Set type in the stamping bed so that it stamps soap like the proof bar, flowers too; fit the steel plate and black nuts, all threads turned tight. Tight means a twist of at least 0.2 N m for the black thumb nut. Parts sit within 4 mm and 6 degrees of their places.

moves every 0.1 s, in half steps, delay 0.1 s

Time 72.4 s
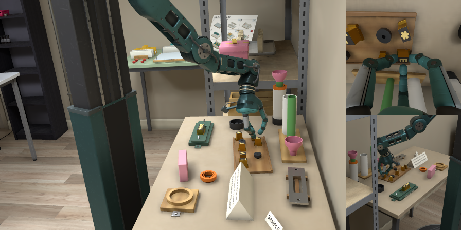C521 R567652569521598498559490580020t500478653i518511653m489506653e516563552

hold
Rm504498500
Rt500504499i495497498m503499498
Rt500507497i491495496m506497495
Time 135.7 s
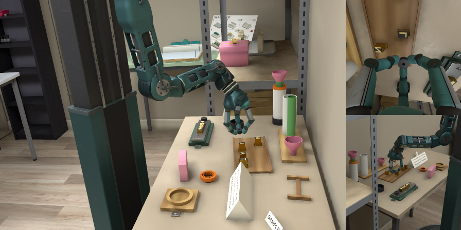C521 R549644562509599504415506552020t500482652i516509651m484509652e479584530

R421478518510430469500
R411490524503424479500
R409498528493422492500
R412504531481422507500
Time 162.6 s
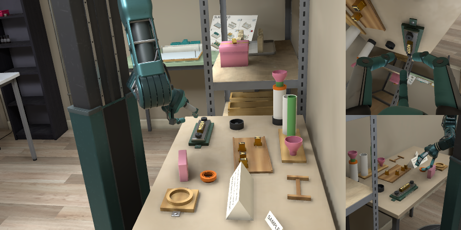C521 R504625564545571554423500564045t500470652i527515652m473515652e482574482

hold
hold
hold
hold
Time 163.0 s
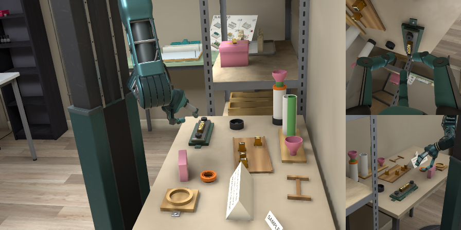C521 R504625564545571554423500564045t500470652i527515652m473515652e482574482

hold
hold
hold
hold
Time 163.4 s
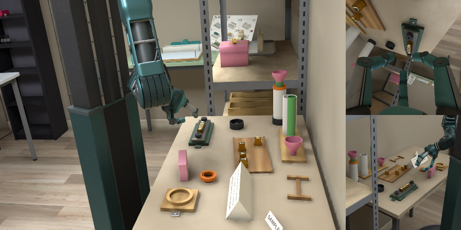C521 R504625564545571554423500564045t500470652i527515652m473515652e482574482

done
